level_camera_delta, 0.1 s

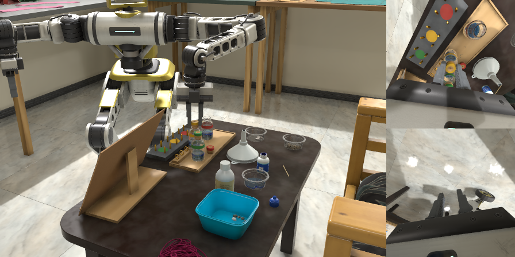R -613 413 1292, -1 100 0, -45 0 90, 30. L 2 478 1177, 0 100 0, 100 0 -4, 23. Base. Camera 586, 0 39 92, 100 1 0

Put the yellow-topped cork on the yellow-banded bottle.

R500500500 L500504500500500500477 B500500500
